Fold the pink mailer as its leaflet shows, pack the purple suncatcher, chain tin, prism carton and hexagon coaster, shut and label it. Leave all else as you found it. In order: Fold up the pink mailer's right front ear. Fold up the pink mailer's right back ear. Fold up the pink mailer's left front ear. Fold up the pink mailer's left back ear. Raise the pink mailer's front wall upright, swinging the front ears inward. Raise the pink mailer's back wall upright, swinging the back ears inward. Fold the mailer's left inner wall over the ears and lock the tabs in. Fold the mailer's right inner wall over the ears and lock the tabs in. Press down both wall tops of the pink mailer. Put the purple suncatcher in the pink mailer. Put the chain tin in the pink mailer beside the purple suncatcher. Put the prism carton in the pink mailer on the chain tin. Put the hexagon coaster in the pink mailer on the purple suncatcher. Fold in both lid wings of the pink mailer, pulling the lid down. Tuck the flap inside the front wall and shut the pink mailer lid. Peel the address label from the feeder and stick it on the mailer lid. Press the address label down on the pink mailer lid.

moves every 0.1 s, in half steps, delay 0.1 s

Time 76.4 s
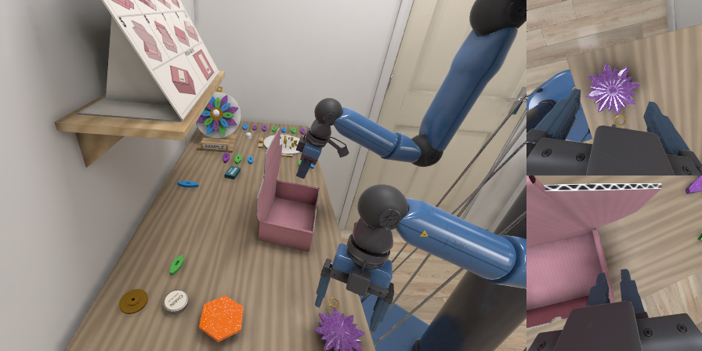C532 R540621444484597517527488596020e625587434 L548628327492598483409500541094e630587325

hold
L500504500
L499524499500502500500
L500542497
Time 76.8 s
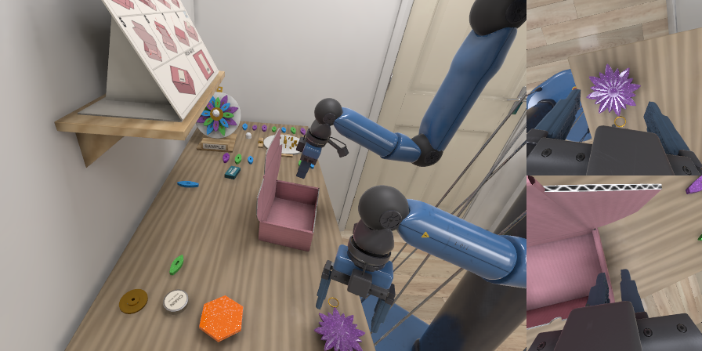C532 R539621444484597517527488596020e625587434 L548629327492598482409500541094e631586326

L500546497
L500542500
L500536500
L500528500
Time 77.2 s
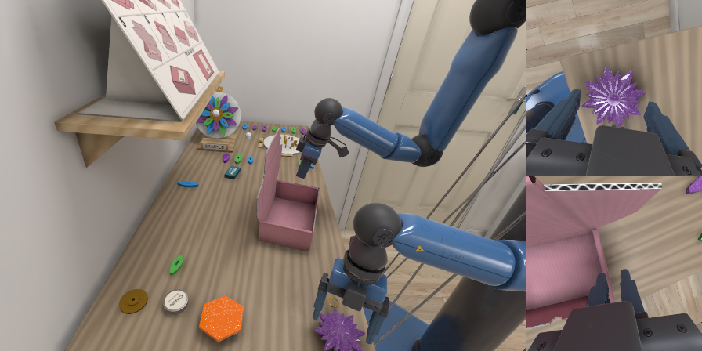C532 R539621444484597517527488596020e625587434 L548637326492598482409500541094e632586325

L500514500
hold
hold
L500500500500500500496
hold
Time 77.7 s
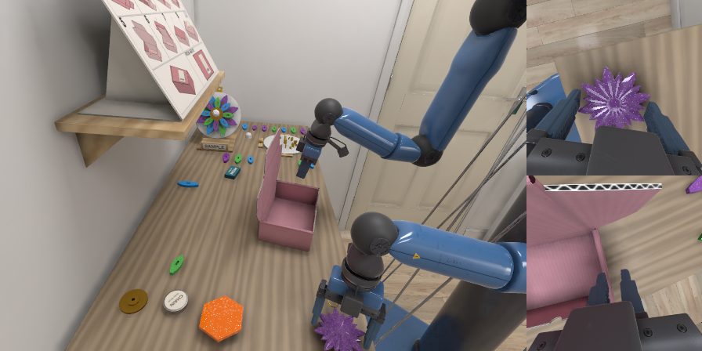C532 R539621444484597517527488596020e625587434 L548641326492598483409500541094e632586325

hold
hold
L500498500500500500496
hold
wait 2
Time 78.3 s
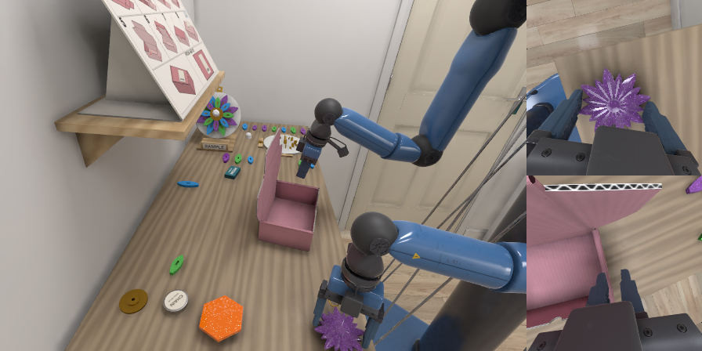C532 R539621444484597517527488596020e625587434 L548641326492598482409500541088e632586325

L500488500500500500496
L500466500
L500444500
L500426500
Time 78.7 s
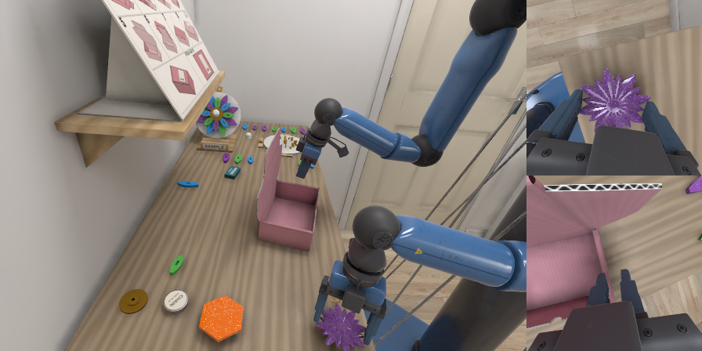C532 R539621444484597517527488596020e625587434 L548636326492598483409500541088e632586325

L500438500
L500470500
hold
hold
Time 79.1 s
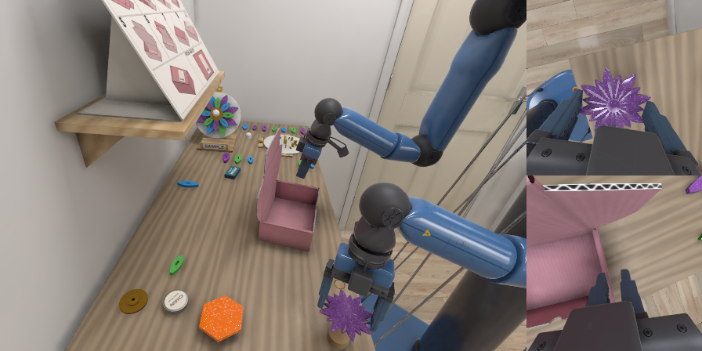C532 R539621444484597517527488596020e625587434 L548626326492598483409500541088e630587326

hold
hold
hold
L499500501
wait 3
R507500528 L497498543500522500500
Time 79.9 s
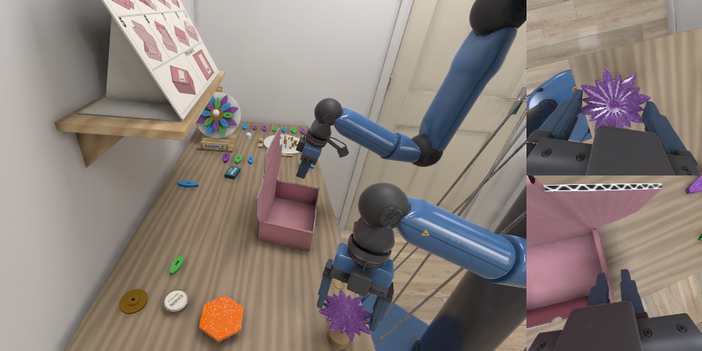C532 R539621444484597517527488596020e625587434 L548626327492598482409500541088e630587326

R511500553 L495496587500542500500
R509500541 L494494605500548500500
L494494605501548501500
L492496605501548501500
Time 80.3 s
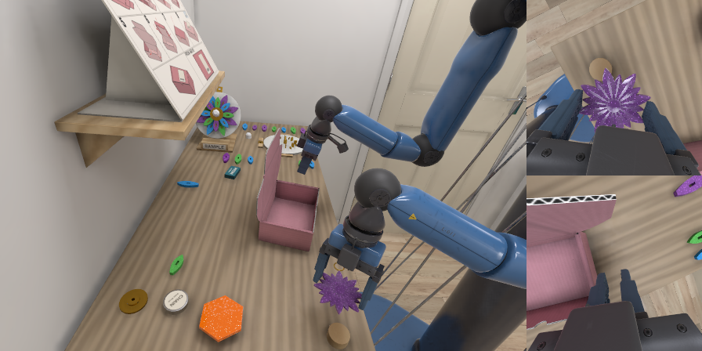C532 R541621452484597517527488596020e627588434 L547626341488598484422501562088e627587323

L487496604501550499500
L483494603501550499500
L477494603503550500500
L470494602503550500500
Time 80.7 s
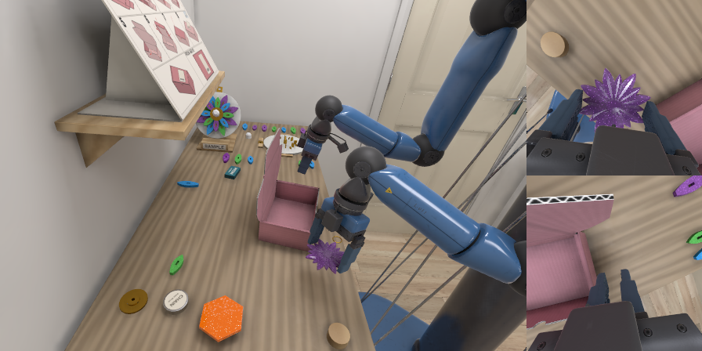C532 R541621451484597517527487596020e627588434 L544625367483598490453500589088e615588327

L464494600500550500500
L459494597500548500500
L453494595500548500500
L451494593503548500500
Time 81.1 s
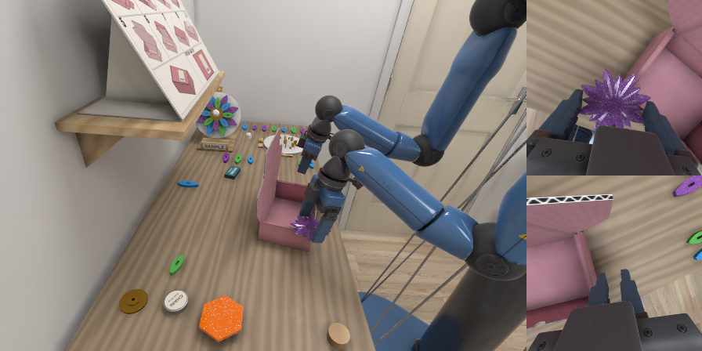C532 R541621452484597517527488596020e627588434 L536624388481598497489501599088e602587339

L452498589503548500500
L461518573501538501500
L473540551500528500500
L487556526500516500500
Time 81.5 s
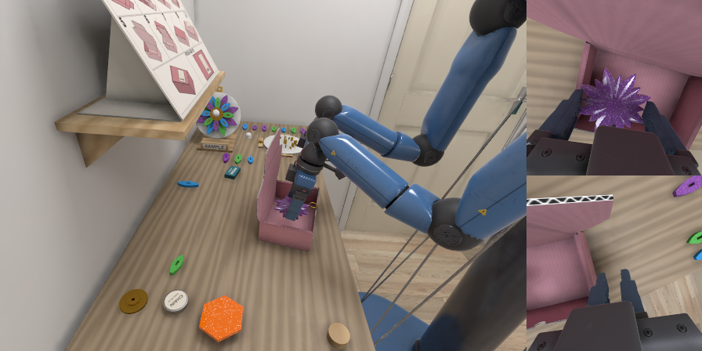C532 R541621452484597517527488596020e627588434 L527625405481598503518500598088e594584348

R500498500 L496564507
L501564499
L501556499
L501544499
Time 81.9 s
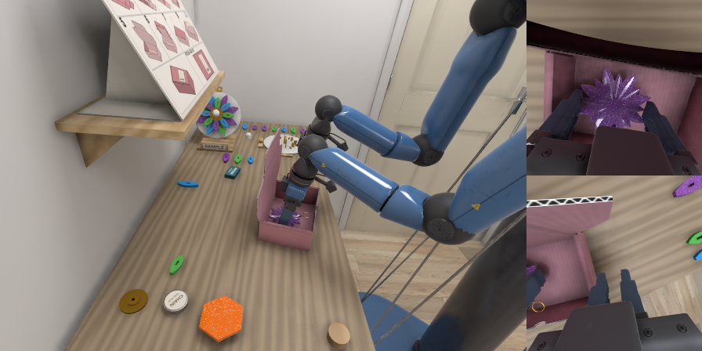C532 R541621452484597517527488596020e626588434 L526638408482598504525500597088e593583349

L500532500501500501510
L500516500
L501504499
hold
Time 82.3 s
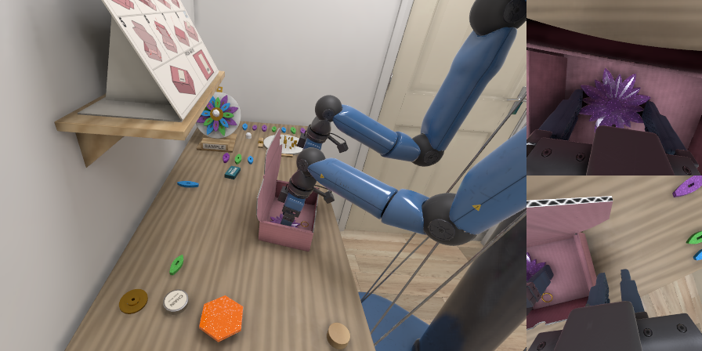C532 R541621452484597517527488596020e626588434 L526646408481598505525500597088e593583349

hold
hold
L500498497
L500480497
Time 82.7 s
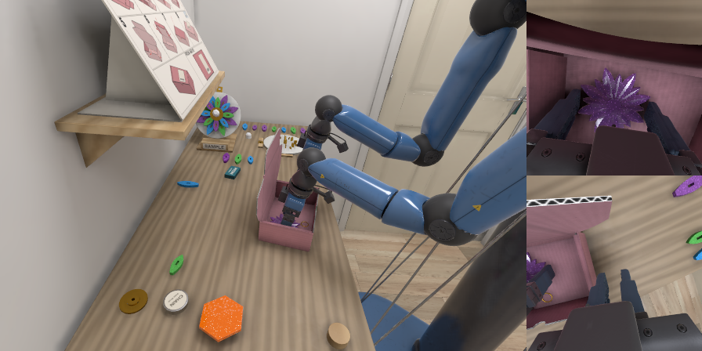C532 R541621452484597517527488596020e626588434 L526646408481598505525500597094e593583349

L500458500
L501436501
L501422501
L500416500
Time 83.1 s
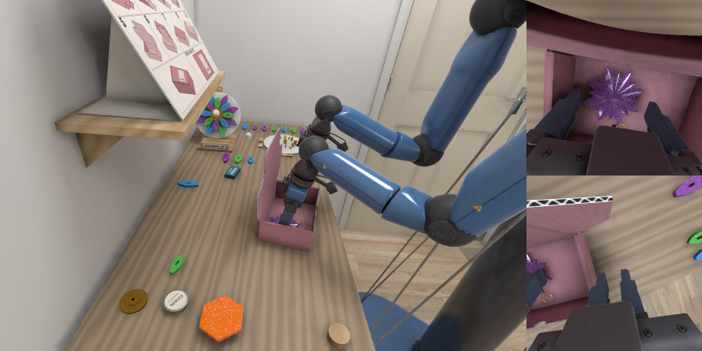C532 R541621452484597517527488596020e626588434 L526635408481598505525500597094e594583349

L500422500
L500452500
L499484501
hold
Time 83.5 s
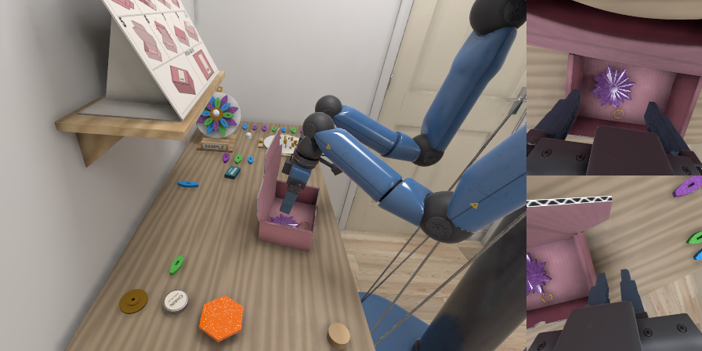C532 R541621452484597517527488596020e626588434 L526622408481598505525500597094e592583350

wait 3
R500500500
R497500500
hold
hold
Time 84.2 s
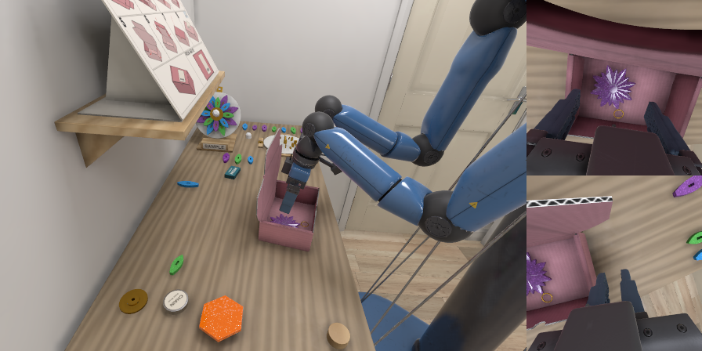C532 R541621452484597517527488596020e626588435 L526622408481598505525500597094e592582350

hold
L493494454500502500495
L486490407500504500491
R501498499 L484490392500506503500
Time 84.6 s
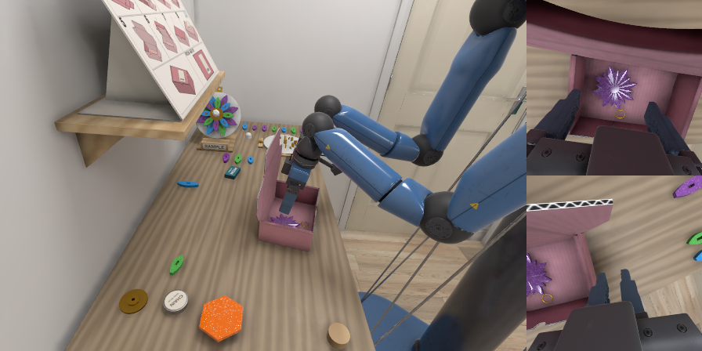C532 R541621452484597517527488596020e626588435 L525621405481598505526500597094e593583348

L484490392500506503486
L481490392500506503500
L477492396500506503496
L468496401500506503500
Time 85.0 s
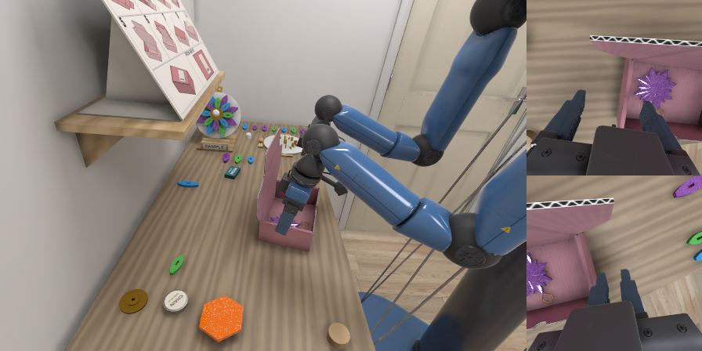C532 R541621452484597517527488596020e626588435 L521619381480598507530499595080e598586337

L456500402500506503500
L441506410500506503500
L428510422500506503496
L414514437499506504500
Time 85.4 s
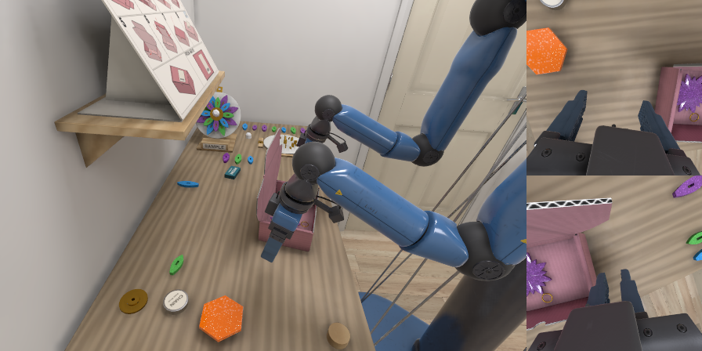C532 R541621452484597517527488596020e626588435 L512619360478597509535499594076e598586333

L407520451500506503500
L400524464500506503500
L398524473500506503500
L397526477500506503500
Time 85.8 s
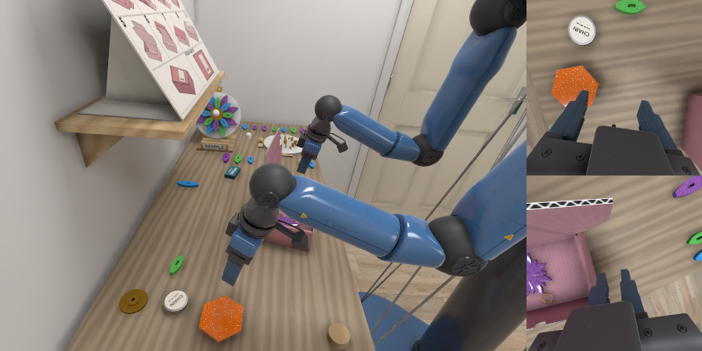C532 R541621452484597517527488596020e626588435 L492624348477597511540499592072e583582332

L396526482499506504500
L399526484499504504500
L404524484500504503500
L439514491
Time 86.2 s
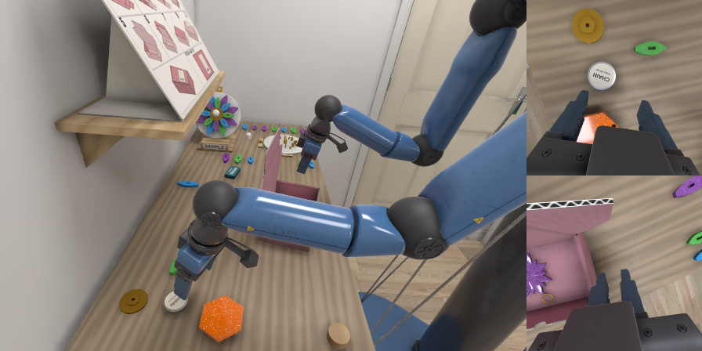C532 R541621452484597517527488596020e626588435 L467631343476596512544500590072e558569331

L477502498
hold
hold
hold
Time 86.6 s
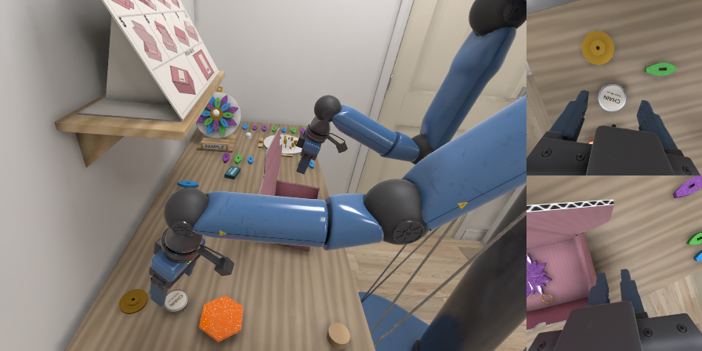C532 R541621452484597517527488596020e626588435 L461632342476596512545500589072e555566331

hold
hold
L500500503
hold
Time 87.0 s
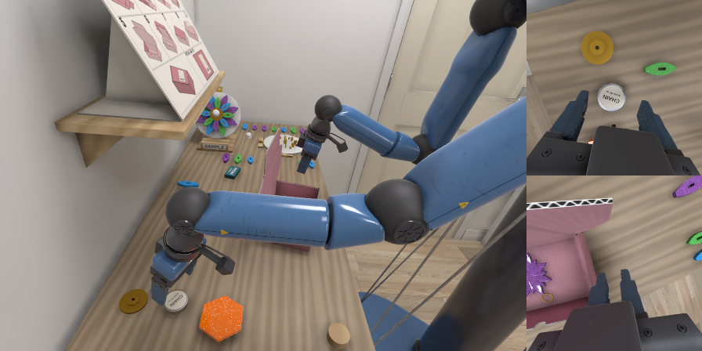C532 R541621452484597517527488596020e626588435 L461632342476596512545500589072e555566331

hold
hold
L501522496501500501500
L503546494
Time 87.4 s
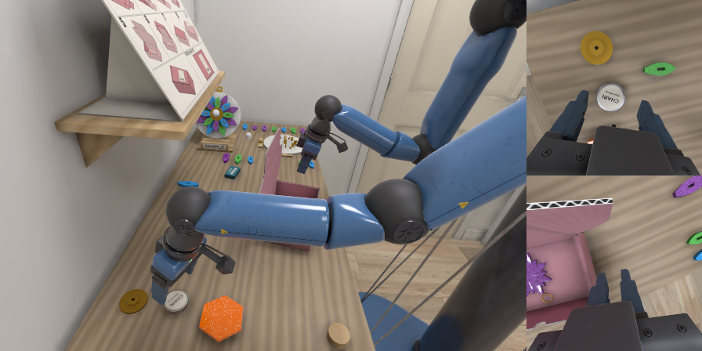C532 R541621452484597517527488596020e626588435 L462632342475596512545500589072e555566331

L504550496
L500542497500500500495
L499534499
L500526500
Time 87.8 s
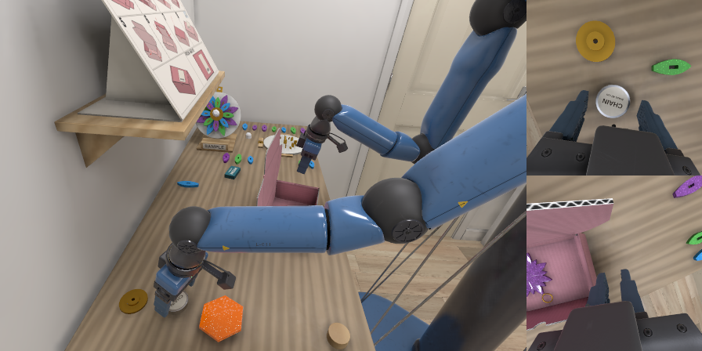C532 R541621452484597517527488596020e626588435 L462642341475596513545500589072e554565331

L501514501500500500495
L500502500500500500495
hold
L500500500500500500495
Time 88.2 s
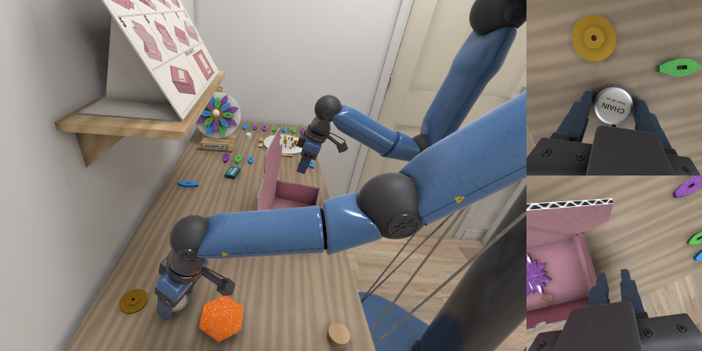C532 R541621452484597517527488596020e626588435 L462645342475596513545500589062e552564331

L501500501
L501500501500500500495
hold
L500498500500500500495
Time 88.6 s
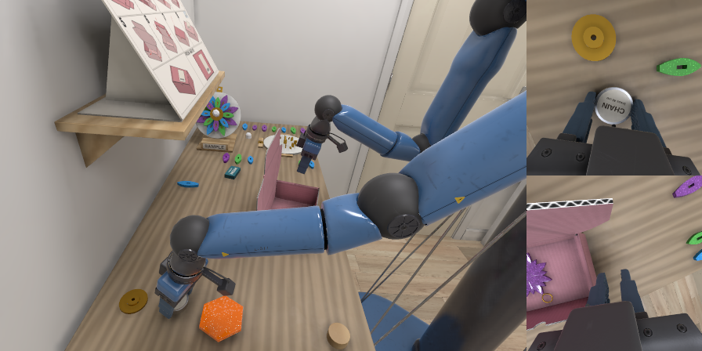C532 R541621452484597517527488596020e626588435 L462645342475596513545500589052e552564331

hold
R502494504 L500494500500500500495
R506470529 L501472499
R510450549 L501444499
R508462536 L500424500
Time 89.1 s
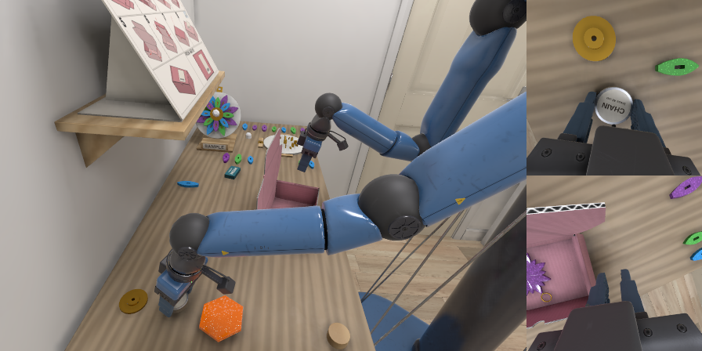C532 R541618454484597517527488596020e626588435 L462643342475596513545500589052e553565331

R504486514 L500418500
L501446501500500500500
R500500500500500500500
hold
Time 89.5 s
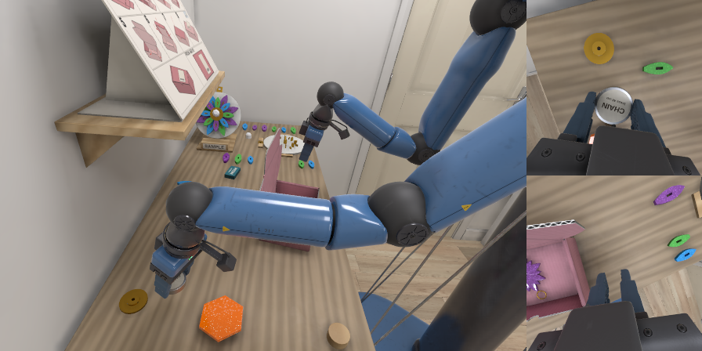C532 R542613459484597517527488596020e624587436 L462628342475596513545500589052e556567331

L499500499
hold
hold
hold
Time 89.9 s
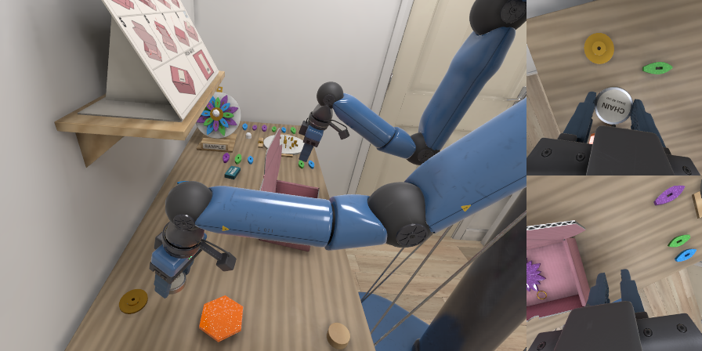C532 R542613459484597517526488596020e624587436 L462628342475596513545500589052e556567331

L501498499
hold
L500498500
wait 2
R480508541499500504518 L542498516500504500500
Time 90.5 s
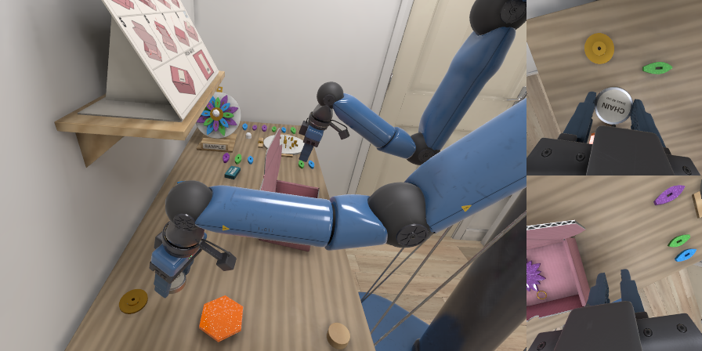C532 R542613459484597517526488596020e624587436 L462628341475596513545500589052e556567330

R459518582499500507535 L584496532500510500500
R453520597498500509500 L603496541500512500500
R450520598498498511540 L601494543500512500500
R443520594498498511540 L603496541500512500500
